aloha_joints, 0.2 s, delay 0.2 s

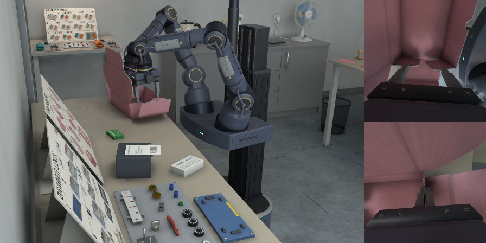R joints 19 15 35 110 -48 47 41, 482 -198 52, 41 -1 -91, -1 -100 1, 2. L joints -23 33 12 81 -21 82 -49, 445 29 90, -8 0 -100, -100 -1 8, 87. Torso joints 354. Base. Camera 1228 1650 659, -48 -80 -35, -86 51 1
[-0.396, 0.580, 0.215, 1.422, -0.360, 1.434, -0.856, 0.79, 0.332, 0.266, 0.615, 1.925, -0.839, 0.819, 0.712, 0.02, 0.354, 0.000, 0.000, 0.000]

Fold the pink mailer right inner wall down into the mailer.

[-0.395, 0.583, 0.213, 1.438, -0.364, 1.415, -0.850, 0.79, 0.330, 0.265, 0.614, 1.927, -0.844, 0.819, 0.716, 0.28, 0.353, 0.000, 0.000, 0.000]
